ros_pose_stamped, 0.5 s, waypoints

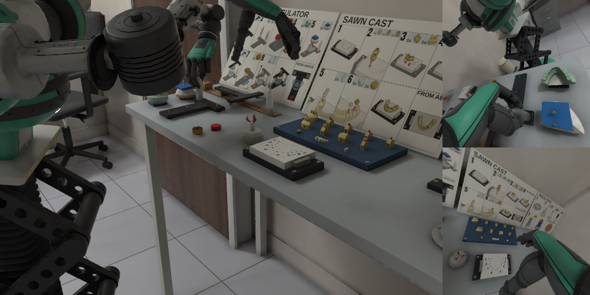R 551 8 240, 0 0 -100, 100 0 0, 96, tips 15 -12 123, 21 106 124, 4 106 125, -13 107 122, -28 104 102. L 416 469 67, -1 -1 -100, 46 89 -1, 14, tips 15 -31 124, 24 -58 125, 7 -62 125, -10 -43 56, -22 -42 51. Base. Camera 400 -904 428, 5 92 -39, 100 -8 -5
right_pose: {position: {x: 0.5513, y: 0.0075, z: 0.2404}, orientation: {x: 0.707, y: 0.707, z: 0.000, w: 0.000}}
right_gripper: {position: 0.0960}
right_thumb: {thumb_x: 0.0150, thumb_y: -0.0120, thumb_z: 0.1231}
right_index: {index_x: 0.0211, index_y: 0.1056, index_z: 0.1242}
right_middle: {middle_x: 0.0040, middle_y: 0.1063, middle_z: 0.1253}
right_ring: {ring_x: -0.0125, ring_y: 0.1067, ring_z: 0.1216}
right_little: {little_x: -0.0281, little_y: 0.1044, little_z: 0.1022}
left_pose: {position: {x: 0.4164, y: 0.4688, z: 0.0668}, orientation: {x: -0.235, y: -0.972, z: 0.007, w: 0.003}}
left_gripper: {position: 0.0141}
left_thumb: {thumb_x: 0.0146, thumb_y: -0.0308, thumb_z: 0.1239}
left_index: {index_x: 0.0242, index_y: -0.0580, index_z: 0.1255}
left_middle: {middle_x: 0.0065, middle_y: -0.0618, middle_z: 0.1254}
left_ring: {ring_x: -0.0098, ring_y: -0.0432, ring_z: 0.0556}
left_little: {little_x: -0.0222, little_y: -0.0423, little_z: 0.0510}
base: {forward: 0.0000, left: 0.0000, turn_left: 0.000}

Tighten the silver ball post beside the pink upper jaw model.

right_pose: {position: {x: 0.5504, y: 0.0074, z: 0.2401}, orientation: {x: 0.707, y: 0.707, z: 0.000, w: 0.000}}
right_thumb: {thumb_x: 0.0149, thumb_y: -0.0120, thumb_z: 0.1231}
left_pose: {position: {x: 0.4149, y: 0.4689, z: 0.0673}, orientation: {x: -0.476, y: -0.880, z: 0.009, w: 0.002}}
left_gripper: {position: 0.0003}
left_thumb: {thumb_x: 0.0158, thumb_y: -0.0417, thumb_z: 0.1211}
left_index: {index_x: 0.0233, index_y: -0.0539, index_z: 0.1242}
left_middle: {middle_x: 0.0063, middle_y: -0.0559, middle_z: 0.1230}
left_ring: {ring_x: -0.0099, ring_y: -0.0434, ring_z: 0.0554}
left_little: {little_x: -0.0219, little_y: -0.0424, little_z: 0.0510}
